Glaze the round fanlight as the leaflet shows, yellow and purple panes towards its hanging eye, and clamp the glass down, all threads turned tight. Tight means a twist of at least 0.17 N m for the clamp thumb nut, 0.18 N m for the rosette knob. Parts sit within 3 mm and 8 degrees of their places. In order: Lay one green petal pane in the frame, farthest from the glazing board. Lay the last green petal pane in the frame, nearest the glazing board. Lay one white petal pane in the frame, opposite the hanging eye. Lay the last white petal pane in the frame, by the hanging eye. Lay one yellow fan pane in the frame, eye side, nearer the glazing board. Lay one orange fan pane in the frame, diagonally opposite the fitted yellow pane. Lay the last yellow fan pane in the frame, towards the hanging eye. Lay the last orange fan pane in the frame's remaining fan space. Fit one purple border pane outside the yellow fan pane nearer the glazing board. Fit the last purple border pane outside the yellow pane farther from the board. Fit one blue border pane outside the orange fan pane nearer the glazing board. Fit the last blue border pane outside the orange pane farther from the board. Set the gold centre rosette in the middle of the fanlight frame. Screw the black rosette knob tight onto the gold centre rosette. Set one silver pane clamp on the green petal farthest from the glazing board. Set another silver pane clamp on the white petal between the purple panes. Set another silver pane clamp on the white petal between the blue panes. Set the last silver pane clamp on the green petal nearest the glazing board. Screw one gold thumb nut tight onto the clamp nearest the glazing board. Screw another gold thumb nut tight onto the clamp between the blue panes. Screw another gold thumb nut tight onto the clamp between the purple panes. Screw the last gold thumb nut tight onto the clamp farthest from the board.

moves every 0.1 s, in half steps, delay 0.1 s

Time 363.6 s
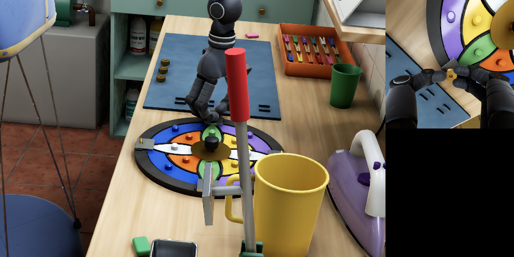C527 R528665587500600500421500438012t500482657i515517659m485517659e457534519

R497496499500600500500
R497496499500600500500e499522492
R497498499497598499500
R496496502497600499500
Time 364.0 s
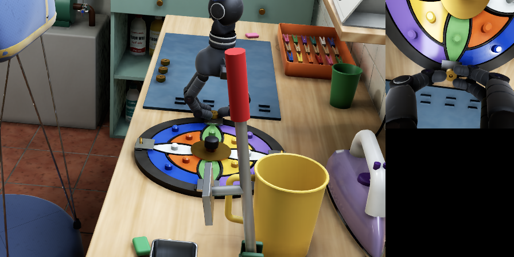C527 R528665587499600500400499506012t500482657i515517659m485517659e456538517

R496496502500602500500e498526490
R496498502500600500500
R496496502499598498500e496518491
R496496502497598499500
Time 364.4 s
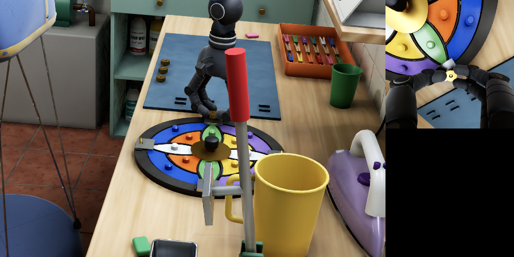C527 R528665586499600500431500572012t500482657i515517659m485517659e456542515

R496496502498600501500
R497498503500600500500e499522494
R497496503499600498500
R497496503497600499500
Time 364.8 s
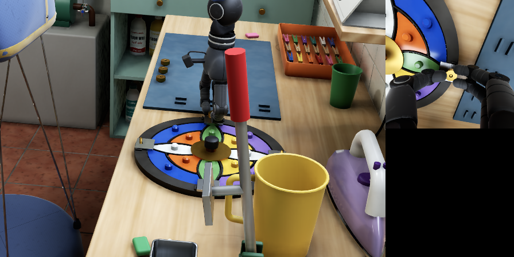C527 R527665586500600500496500600012t500482657i515517659m485517659e455546513

R499496503498600501500e500518496
R499496503500598500500
R499496503500598500500e498516495
R499496503498600501500
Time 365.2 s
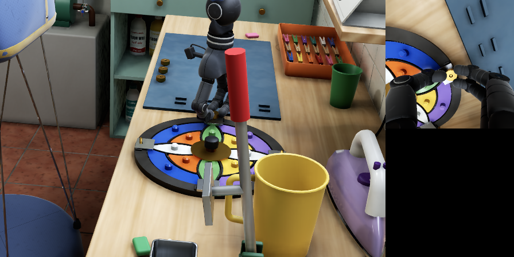C527 R527665586500600501564499577012t500482657i515517659m485517659e455550512

R500496504498598501500
R502496504498576501500e501512497
R501496502500540500500
hold
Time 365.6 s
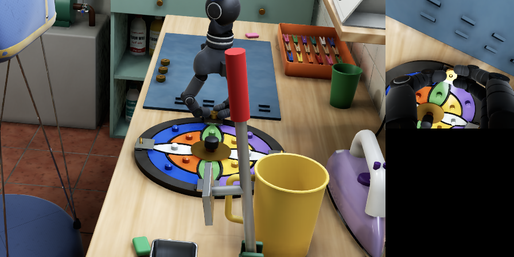C527 R527665587500600500597500526012t500482657i515517659m485517659e455553511

hold
hold
hold
R501496502498534501500e506462513
R501496502498572501500e506442519
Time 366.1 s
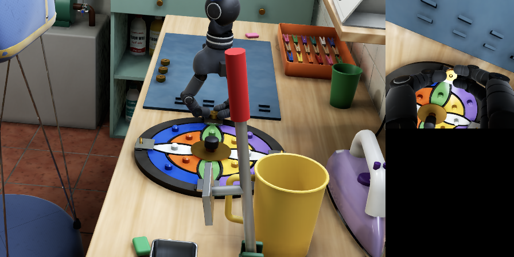C527 R527665587500600501598500521012t500482657i515517659m485517659e455553511

R501496502500586500500e503470512
R501496502500582500500
R500496500500554500500
hold
